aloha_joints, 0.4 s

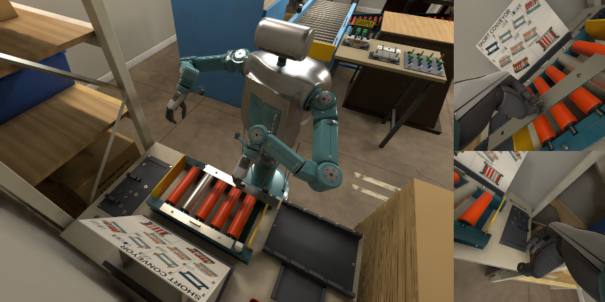R joints 72 57 -53 127 55 -93 58, 479 -243 235, -1 -1 -100, 100 -1 -1, 34, tips 15 23 124, 21 71 125, 4 72 125. L joints 70 43 -62 126 39 -109 85, 476 199 188, 0 0 -100, -93 -37 0, 1, tips 15 -38 125, 21 -53 126, 4 -54 125. Torso joints 306. Base. Camera 831 527 941, -43 -49 -76, -76 65 1
[1.214, 0.745, -1.075, 2.199, 0.680, -1.911, 1.477, 0.01, 0.015, -0.038, 0.125, 0.021, -0.053, 0.126, 0.004, -0.054, 0.125, 1.251, 0.993, -0.922, 2.209, 0.961, -1.620, 1.015, 0.35, 0.015, 0.023, 0.124, 0.021, 0.071, 0.125, 0.004, 0.072, 0.125, 0.306, 0.000, 0.000, 0.000]

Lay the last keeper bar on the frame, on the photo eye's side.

[1.417, 0.488, -1.408, 2.139, 0.747, -1.947, 1.817, 0.00, 0.017, -0.056, 0.118, 0.020, -0.040, 0.121, 0.005, -0.050, 0.122, 1.249, 0.994, -0.922, 2.210, 0.959, -1.618, 1.016, 0.35, 0.015, 0.022, 0.124, 0.021, 0.071, 0.125, 0.004, 0.071, 0.125, 0.307, 0.000, 0.000, 0.000]
